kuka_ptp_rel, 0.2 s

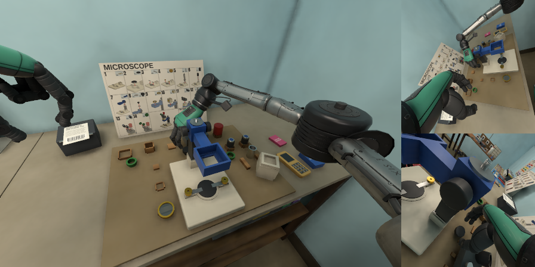R joints 100 25 -91 52 126 -82 -84, 608 -96 72, 0 0 -100, -30 95 0, 43, tips 15 18 125, 24 76 125, 6 76 125, -10 40 66, -21 39 60. L joints 138 70 -93 120 113 -73 6, 431 163 297, 0 1 -100, -66 75 0, 39, tips 15 -20 124, 24 -73 126, 6 -74 126, -10 -40 66, -22 -39 59. Torso joints 183. Base. Head -14 26. Camera 183 -23 441, 76 -22 -61, -24 -97 5

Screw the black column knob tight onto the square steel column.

R: PTP_REL {A1 -0.55, A2 -0.18, A3 0.08, A4 -0.16, A5 -0.33, A6 0.41, A7 -0.40}
L: PTP_REL {A1 -0.03, A2 -0.07, A3 -0.02, A4 -0.08, A5 -0.01, A6 0.01, A7 -0.02}
